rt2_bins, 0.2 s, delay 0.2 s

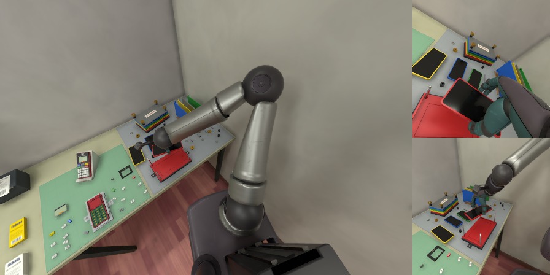R 455 215 999, 1 -1 -100, 100 8 1, 65, tips 15 8 125, 24 88 126, 7 88 125, -10 43 56, -22 41 51. Base. Camera 13 133 1599, 58 -17 -80, -28 -96 0

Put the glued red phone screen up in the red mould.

0 128 129 102 128 129 140 120 128 128 128 128 128 128 128 128 128 128 128 128 128 128 128 128 128 128
